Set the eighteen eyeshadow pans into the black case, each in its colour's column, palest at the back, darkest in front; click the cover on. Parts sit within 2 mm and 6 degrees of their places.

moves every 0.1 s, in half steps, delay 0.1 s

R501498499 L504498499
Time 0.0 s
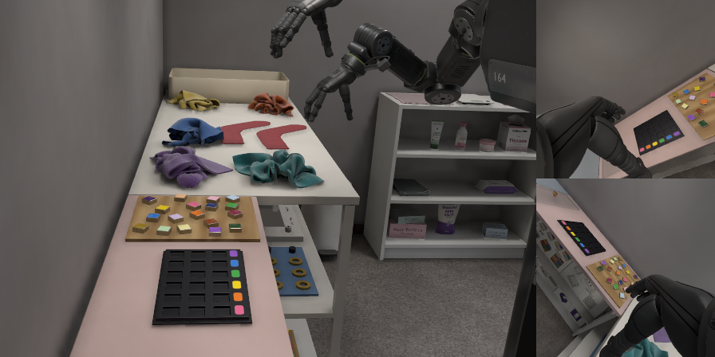C519 R539575579500600500405500469081t513490603i518589604m503590605r489590602l476588586e617560628 L516530501500600500595500531081t513510603i518411604m503410605r489410602l476412586e586471450

B503501504
B512502515
B524505529
B535508543
L489506488 B544510554
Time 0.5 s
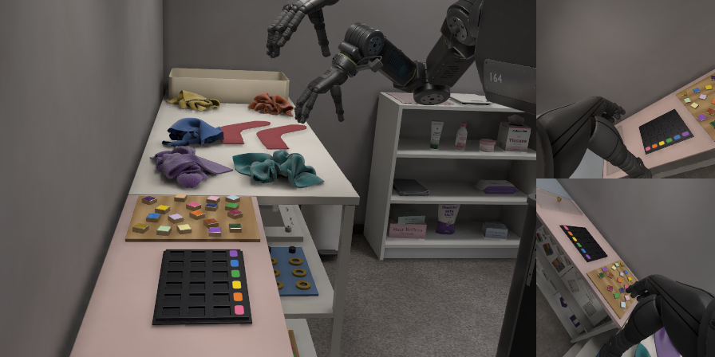C519 R528575567500600499408500461081t513490603i518589604m503590605r489590602l476588586e600559621 L511529487500600499592500539081t513510603i518411604m503410605r489410602l476412586e584471440

B550512561
B552513565
B552513565
B549512561
B543511553
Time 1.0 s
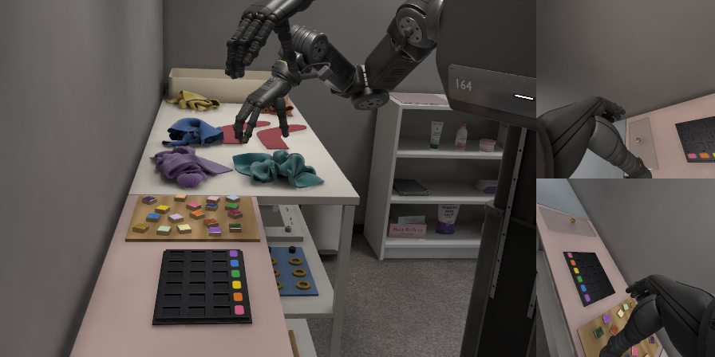C519 R497575520500600500419500441081t513490603i518589604m503590605r489590602l476588586e556560591 L499530438500600500581500559081t513510603i518411604m503410605r489410602l476412586e582471412

B534508542
R507498505 B523505529
B512503515
hold
hold
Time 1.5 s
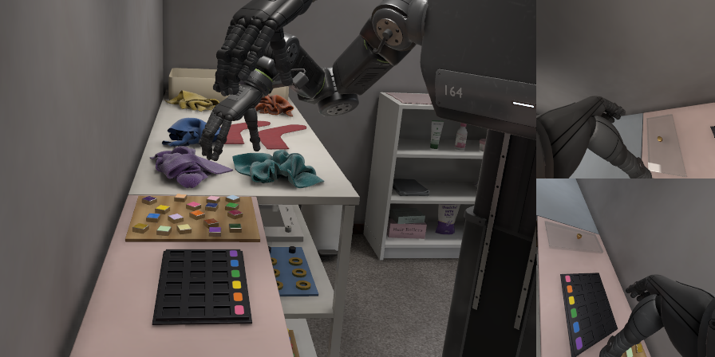C519 R489575500500600500425500434081t513490603i518589604m503590605r489590602l476588586e541560576 L498530419500600500575500567081t513510603i518411604m503410605r489410602l476412586e583471400

hold
hold
hold
hold
hold
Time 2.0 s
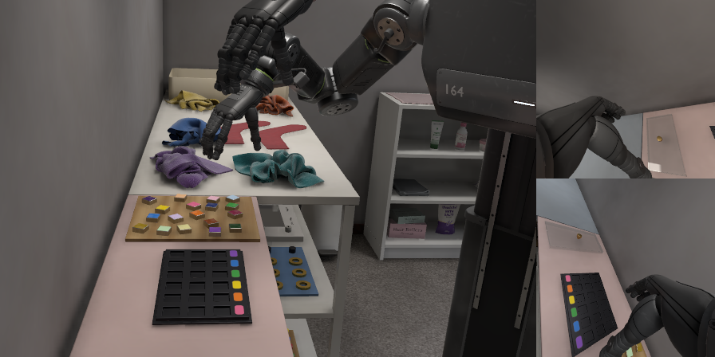C519 R488575500500600500425500434081t513490603i518589604m503590605r489590602l476588586e541560576 L498530419500600500575500566081t513510603i518411604m503410605r489410602l476412586e583471400

hold
L504498502
Ri499500500m500492500r500497501
Ri497500500m500471494r500480500l501490505
Ri496500500m501454476r501451484l504464503
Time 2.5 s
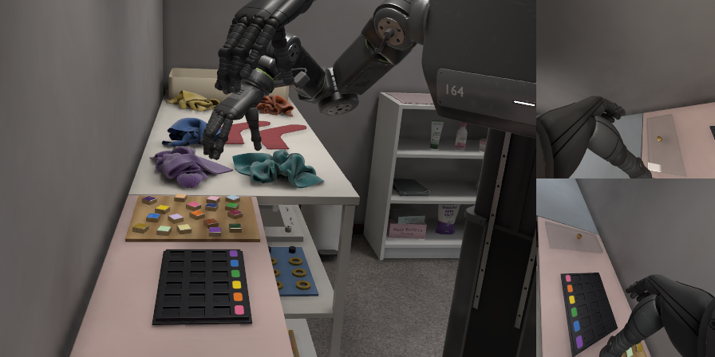C519 R489575500500600500425500434081t513490603i517589604m503578605r489583603l477586587e541560576 L498530419500600500575500567081t513510603i518411604m503410605r489410602l476412586e583471400

Ri496500500m502459464r502450462l506447484
Rm502478468r502469457l505459461
Rr501491473l502483463
Rm500498494l501498482
Rm500500496l500501494
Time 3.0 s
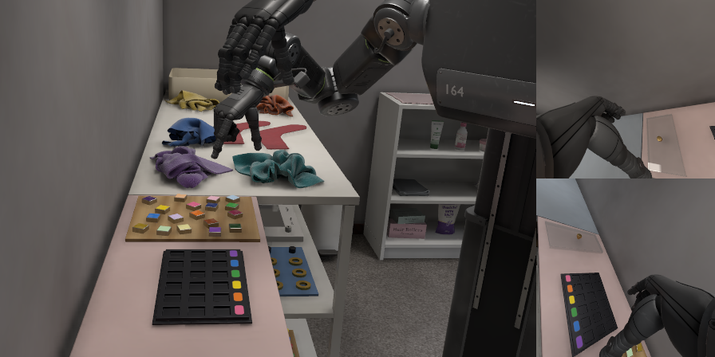C519 R489575500500600500425500434061t513490603i513589604m505537566r491533559l482532553e541560576 L498530419500600500575500567081t513510603i518411604m503410605r489410602l476412586e583471400

R499502501500498500500t500503501i500492501r500501496 L507500496
R490512509500490500500t500509501i500486501e502482514 L520504490
R476528519499482501500t500511501i500485501m500500499e503460530 L538508479
R459548532499472501500t500512500i500487500e500442538 L558514466
R443566544500466503500t500511500i500493500e494446532 L577518454
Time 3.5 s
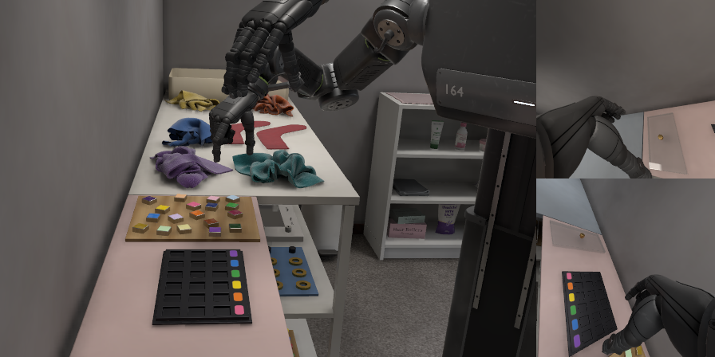C519 R485580503500600500431500427041t513501605i513572605m505537563r491534556l482533550e541555580 L503532416500600500575500566081t513510603i518411604m503410605r489410602l476412586e586470397

R430580553501462501500t500512500i500495500e486462518 L592522443
R421586559500460503500t500503500 L601526438
R416590560499460501500t500512499i501485498m500500498r500500499l500500499 L604528436
R416592563500458503500t500501500i500497500m500499500r501500500 L606530436
R416594563500458503500i500499500r500500501 L606528436e596508445
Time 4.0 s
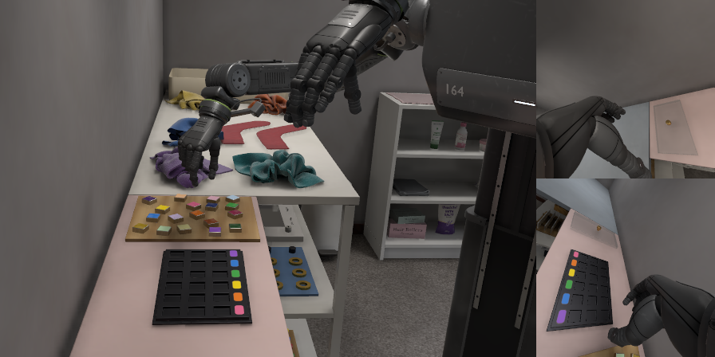C519 R470596512501600500452500412022t513514604i513560605m505537562r492534555l482533550e538549582 L520536406499600500575501566081t513510603i518411604m503410605r489410602l476412586e600469386

R418590561500460503500t500499500i500505501m500500501r500500501 L605528437e599512451
R422584557500462503500t500501500i500503500l500500501 L599526442e597516458
R431574552501464501500 L589524449e588520463
R446558541501468501500 L571518459e571518474
R462544527501474501500 L552514469
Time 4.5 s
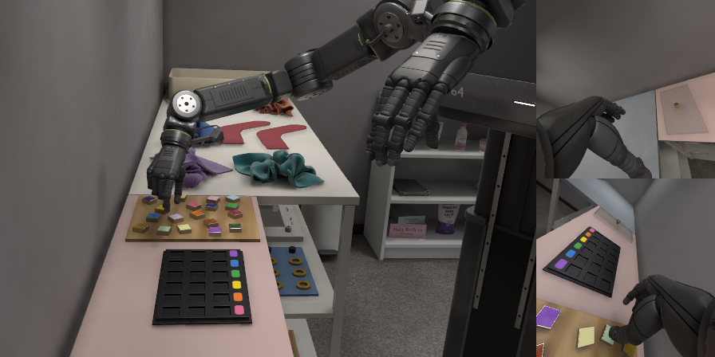C519 R454614524501600500479500402025t513514604i513565605m505537562r492534556l482533550e525551574 L539542394499600500575500566081t513510603i518411604m503410605r489410602l476412586e620472376

R481538515501482501500
R494534505 L516502491
hold
R501510499
R501502499
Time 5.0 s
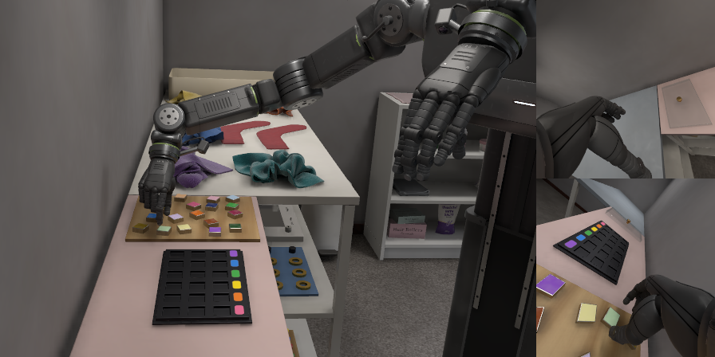C519 R450621527500600500489500401025t513514604i513565605m505537562r492534556l482533550e519555566 L544543391500600500575500566081t513510603i518411604m503410605r489410602l476412586e627474374

hold
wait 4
R506496500 L506498500
hold
hold
hold
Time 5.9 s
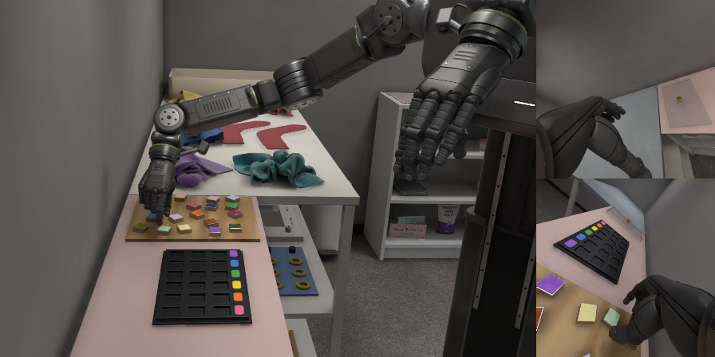C519 R450621527500600500489500401025t513514604i513565605m505537562r492534556l482533550e519555566 L545543391500600500575500567081t513510603i518411604m503410605r489410602l476412586e627474374

hold
R501510499
R501522499
R501528499
R501528499
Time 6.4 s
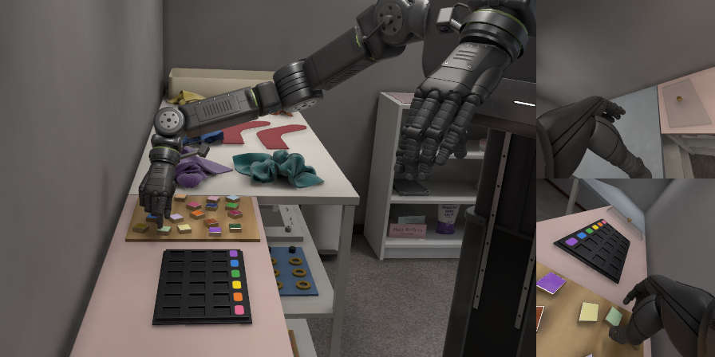C519 R450624527500600500489500401025t513514604i513565605m505537562r492534556l482533550e518557564 L545543391500600500575500567081t513510603i518411604m503410605r489410602l476412586e627474374

R501524499
R503518500
R503510500499502501500
R503504500
hold
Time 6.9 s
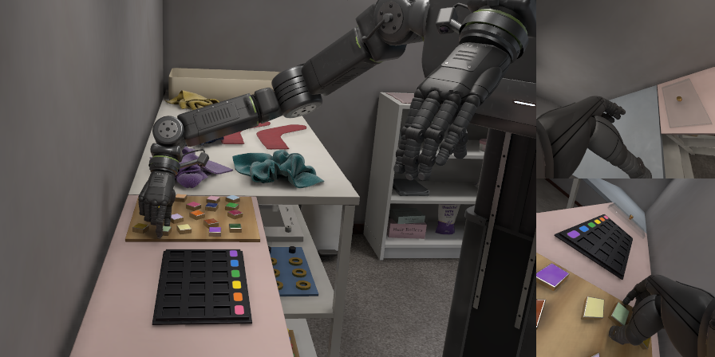C519 R450628527500600500488500401025t513514604i513565605m505537562r492534556l482533550e518559562 L545543391500600500575500567081t513510603i518411604m503410605r489410602l476412586e627474374

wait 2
R503502500
R503506500
hold
R503506500
Rt500501500
hold
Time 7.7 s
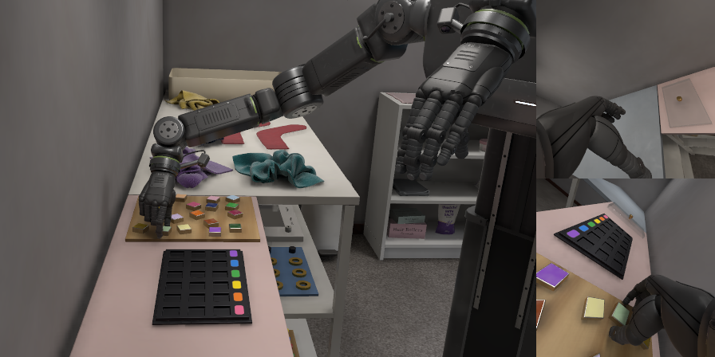C519 R450628527500600500488500401025t513514604i513565605m505537562r492534556l482533550e518559561 L545543391500600500575500567081t513510603i518411604m503410605r489410602l476412586e627474374

hold
R503500500t500505500i500496500
R501494499
R501492499
Rt500505500i500496500
Rt500504500i500496500
Rt500504500
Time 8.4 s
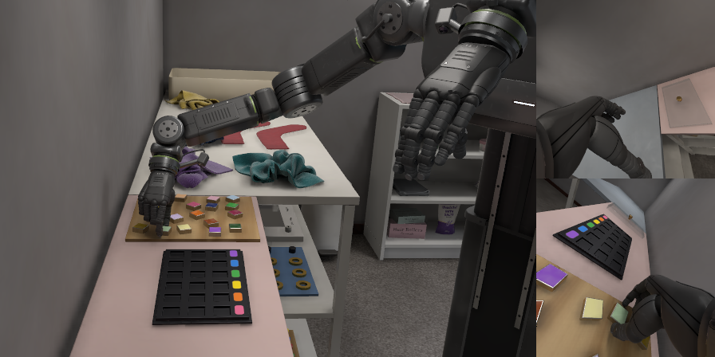C519 R450628527500600500488500401017t513519604i513561605m505537562r492534556l482533550e518559562 L544543391500600500575500567081t513510603i518411604m503410605r489410602l476412586e627474374

Rt500504500i500496500
Rt500504500i500496500
Rt499500500i499500500
R503496500t500504499i500496499m500500499r500500499l501500499
R503484500t501509498i501492498m500500497r500500497l501500498
R503470497500498500500
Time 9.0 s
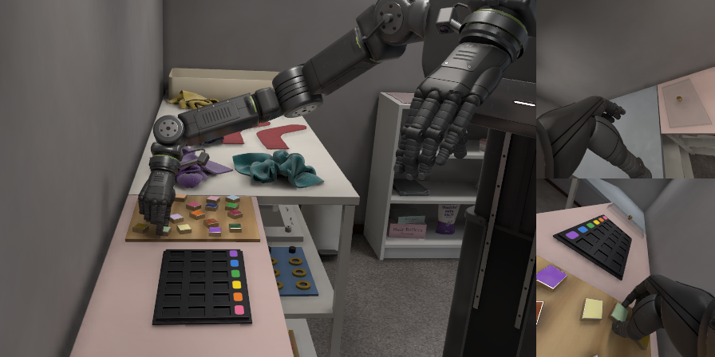C519 R450627527500600500488499401012t513522604i513557605m505537561r492534555l482533549e519558562 L545543391500600500575500567081t513510603i518411604m503410605r489410602l476412586e627474374

R506468483500496500500t501509498i501491498m500500497l501500498
R512474465500492500500m500500497r500500498l501500498
R520484439500490500500r500500498
R525490415500488500500m500500497r500500498l500500498
R532494395500486500500
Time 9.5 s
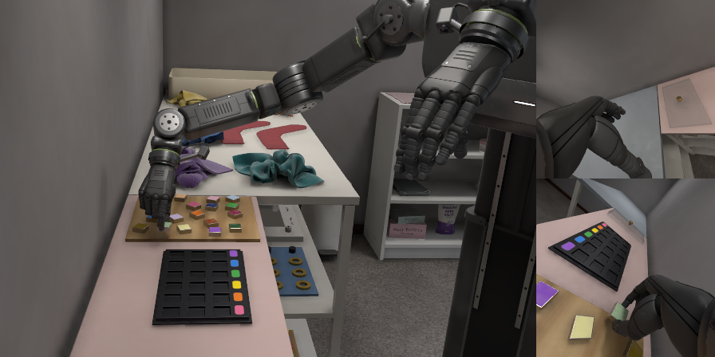C519 R452623520500600500492500400012t513523604i513557605m505537557r492534552l483533547e519557564 L545543391500600500575500567081t513510603i518411604m503410605r489410602l476412586e627474374

R534494383500486500500m500500498r500500498l500500498
R535496379499484501500m500500498r500500498
R537496377499484501500
R534498383499484501500m500501498r500501498l500501499
R532496392500486500500
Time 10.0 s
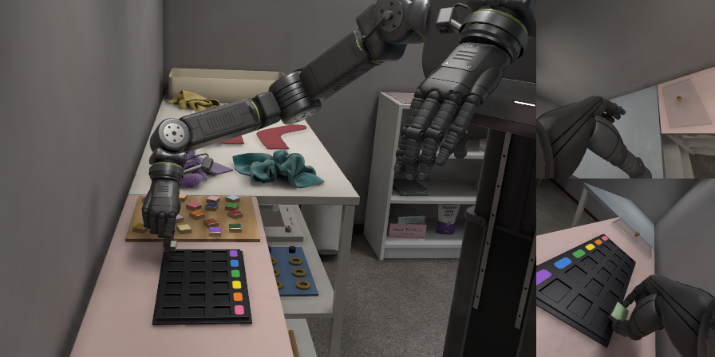C519 R458622496500600500503500400012t513523604i513557605m505537554r492533549l482533545e517561558 L545543391500600500575500567081t513510603i518411604m503410605r489410602l476412586e627474374

R525496415499488499500
R520498436499490499500
R512508462t500509498r499501499l500501499
R508518482
R504522496
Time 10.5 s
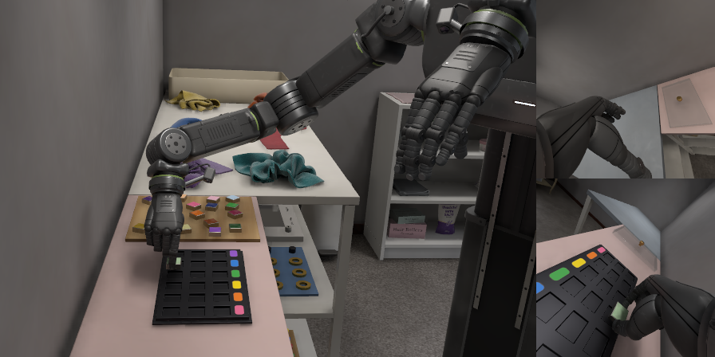C519 R463623481500600500510500401012t512523604i513557605m505538553r491535548l482535543e515565549 L545543391500600500575500567081t513510603i518411604m503410605r489410602l476412586e627474374

R503516500499500501500
R503510500
hold
hold
R501498501
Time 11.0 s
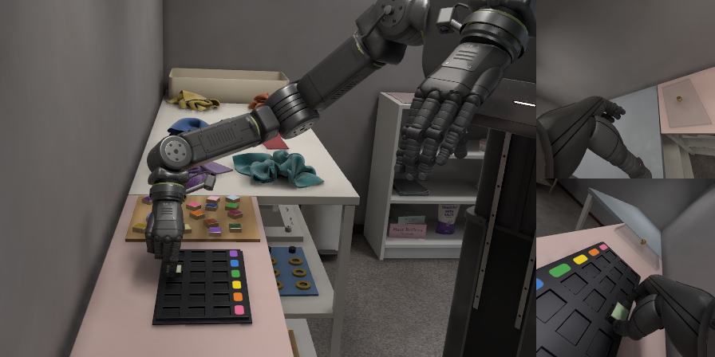C519 R463626481500600500510500401012t512523604i513557605m505538553r491535547l482535543e515566548 L545543391500600500575500567081t513510603i518411604m503410605r489410602l476412586e627474374

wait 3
R501502501t501507499i501494499r500501499
R503506503t500502500i500498500r500501500
Rt500499500i500501500r500499500
Rt500499500r500499500
R503488500t500498500i500502500
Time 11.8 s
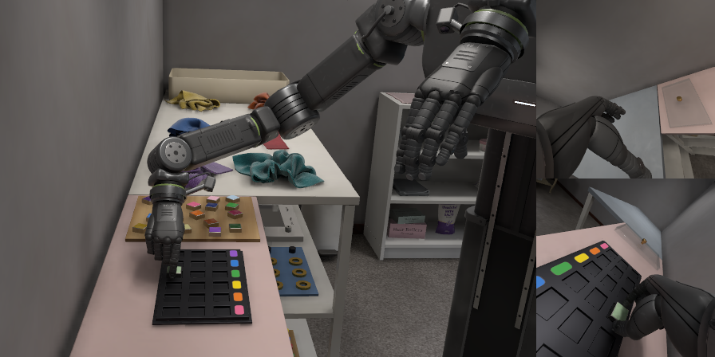C519 R463627481500600500510500401014t512521605i513559605m505538553r491535547l482535543e515567548 L545543391500600500575500567081t513510603i518411604m503410605r489410602l476412586e627474374

R503476503t500497500i500502500
R502466517501496501500t500493500i500505500m500500501r500500501l500500501
R501466537500490500500m500499505r500499503l501498502
R498472566500486500500m500500505l500498504
R497480592500482500500m500500505r500499505l500499503
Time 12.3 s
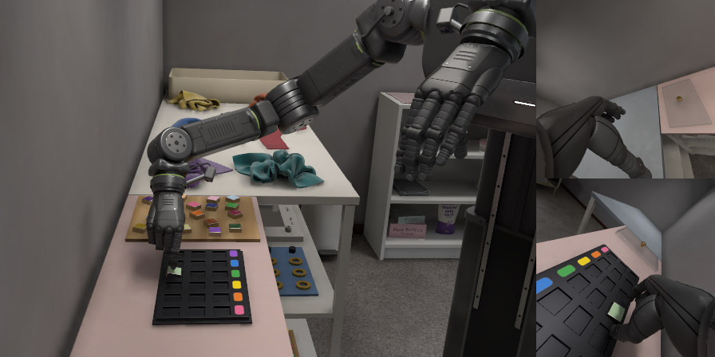C519 R463622485499600500513500401023t512515605i513564605m505537556r492534549l482534544e515565551 L545543391500600500575500567081t513510603i518411604m503410605r489410602l476412586e627474374

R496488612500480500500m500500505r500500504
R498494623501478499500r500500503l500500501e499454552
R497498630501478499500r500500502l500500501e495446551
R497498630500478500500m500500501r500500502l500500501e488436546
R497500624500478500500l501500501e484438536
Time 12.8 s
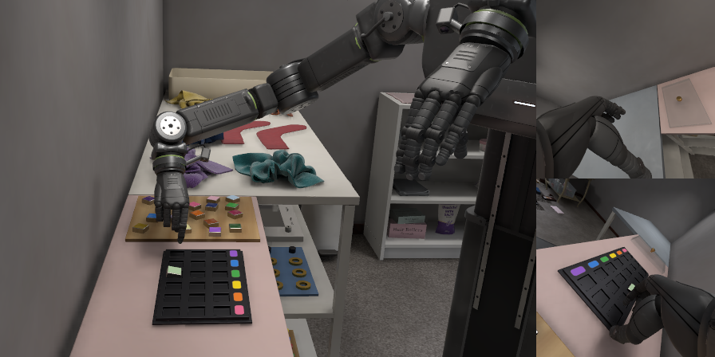C519 R461620511500600500529500404024t512514605i513564605m505537562r492533555l481533548e515554563 L545543391500600500575500567081t513510603i518411604m503410605r489410602l476412586e627474374

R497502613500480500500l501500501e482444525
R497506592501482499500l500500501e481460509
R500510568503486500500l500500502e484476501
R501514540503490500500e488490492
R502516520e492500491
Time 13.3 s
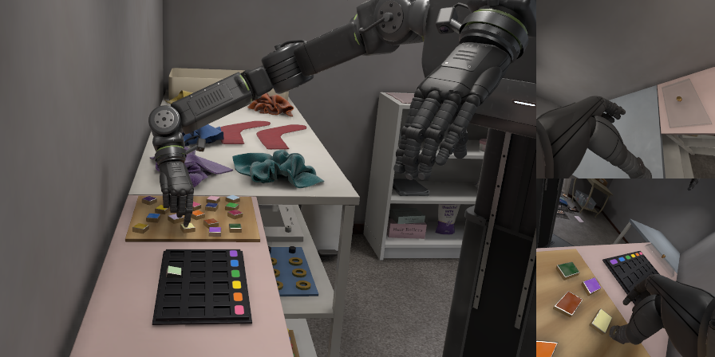C519 R460622529500600500541500409024t512514605i513564605m505537562r492534555l482533550e512546566 L545543391500600500575500567081t513510603i518411604m503410605r489410602l476412586e627474374

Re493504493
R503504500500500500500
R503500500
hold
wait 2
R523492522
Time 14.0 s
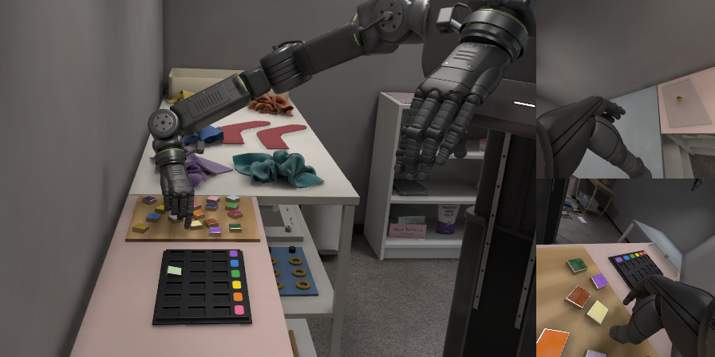C519 R460624530500600500541500409024t512514605i513564605m505537562r492534555l482533550e511546565 L545543391500600500575500567081t513510603i518411604m503410605r489410602l476412586e627474374

R541488539500498500500
R541492539
R526502522
R512506508
hold
